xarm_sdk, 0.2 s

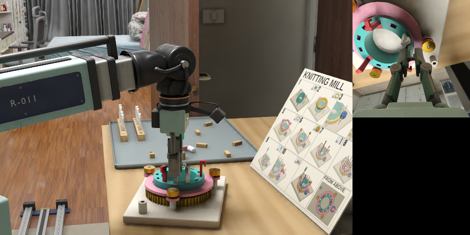R 524 -160 103, 0 0 -100, -84 -54 0, 12. Base. Camera -260 -863 479, 72 64 -24, 66 -75 -1
arm.set_servo_cartesian([524.4, -159.7, 103.3, -179.8, 0.0, -57.1])
arm.set_gripper_position(103)
base.move(0.0, 0.0, 0.0)

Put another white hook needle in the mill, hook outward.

arm.set_servo_cartesian([524.5, -159.7, 100.6, -179.7, 0.0, -57.6])
arm.set_gripper_position(236)
base.move(0.0, 0.1, 0.0)
